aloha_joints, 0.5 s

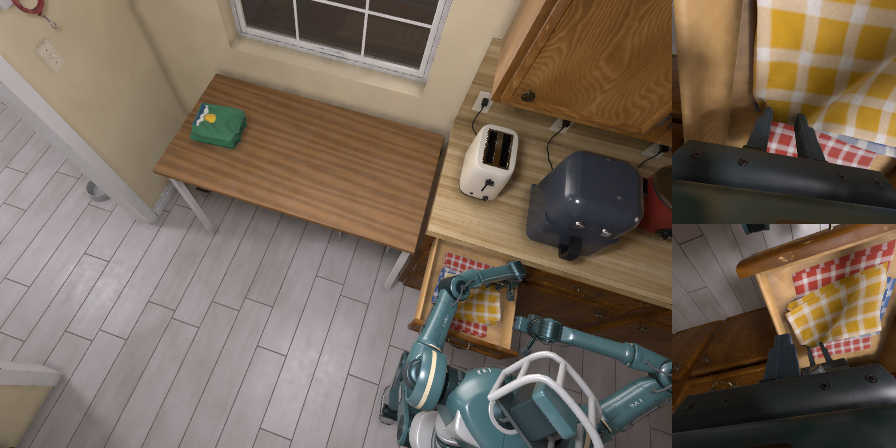R joints 123 36 -111 131 -83 72 -88, 352 -106 937, 21 1 -98, 1 100 1, 0. L joints 88 -5 -111 51 -77 74 -120, 537 -39 781, -2 0 -100, -9 100 0, 30. Torso joints 312. Base. Camera -89 476 2278, 40 13 -91, 35 -94 2
[1.543, -0.083, -1.930, 0.892, -1.344, 1.289, -2.103, 0.27, 2.144, 0.622, -1.945, 2.283, -1.446, 1.258, -1.543, 0.00, 0.312, 0.000, 0.000, 0.000]

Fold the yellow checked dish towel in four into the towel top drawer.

[1.521, -0.104, -1.935, 0.859, -1.350, 1.279, -2.112, 0.24, 2.144, 0.622, -1.945, 2.283, -1.446, 1.258, -1.543, 0.00, 0.312, 0.000, 0.000, 0.000]
